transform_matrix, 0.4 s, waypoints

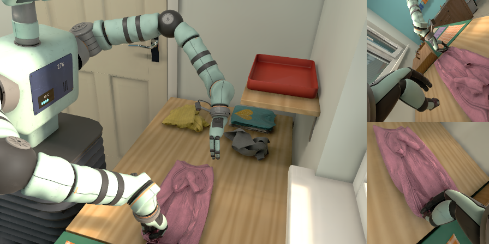R 468 -179 27, -51 -1 -86, 80 37 -47, 0, tips 13 40 101, 19 44 104, 4 48 104. L 594 97 133, 12 -13 -98, -14 98 -14, 28, tips 12 -19 105, 17 -59 105, 3 -59 105. Base. Camera 719 -689 723, -24 82 -52, 95 30 2
right matrix: -0.318 0.801 -0.508 0.468 0.931 0.365 -0.007 -0.179 0.179 -0.475 -0.862 0.027; gripper: 0.000; thumb: 0.013 0.040 0.101; index: 0.019 0.044 0.104; middle: 0.004 0.048 0.104
left matrix: -0.983 -0.138 0.120 0.594 -0.153 0.980 -0.127 0.097 -0.100 -0.143 -0.985 0.133; gripper: 0.028; thumb: 0.012 -0.019 0.105; index: 0.017 -0.059 0.105; middle: 0.003 -0.059 0.105
base: 0.000 0.000 0.000

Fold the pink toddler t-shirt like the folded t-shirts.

right matrix: -0.361 0.872 -0.330 0.429 0.923 0.384 0.005 -0.178 0.131 -0.303 -0.944 0.029; thumb: 0.014 0.052 0.096; index: 0.017 0.034 0.099; middle: 0.004 0.043 0.102
left matrix: -0.983 -0.138 0.121 0.594 -0.154 0.980 -0.126 0.097 -0.101 -0.143 -0.985 0.133; thumb: 0.013 -0.019 0.105
